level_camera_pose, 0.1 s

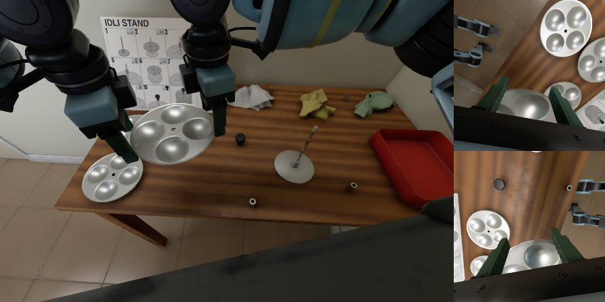R -29 254 276, 0 100 1, 37 1 -93, 69. L -183 252 212, -1 100 1, -38 -1 93, 69. Base. Camera 470, 0 80 60, 100 0 0
R493564319500600501537501407069 L454563303499600501462499593069 B500500500

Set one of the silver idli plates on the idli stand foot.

R492563319499600501536501407069 L455562303500600501463499593069
